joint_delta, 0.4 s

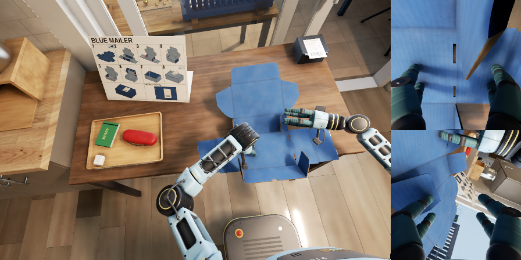R joints 31 43 -35 95 115 -42 -87, 561 -87 112, 39 90 -19, -27 31 91, 74, tips 19 -45 131, 19 45 131, -19 45 131, -19 -45 131. L joints 60 32 -65 101 63 -99 -32, 475 113 15, 7 0 -100, 3 100 0, 112, tips 19 67 131, 19 -67 131, -19 -66 131, -19 66 131. Torso joints 592. Base. Camera 228 236 859, 41 5 -91, -11 -99 -10

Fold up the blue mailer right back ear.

R559457424452416531602500t500500500i500500500m500500500r500500500 L494502496500493509500492t500496502i500504502m500500501r500500500 B500500500
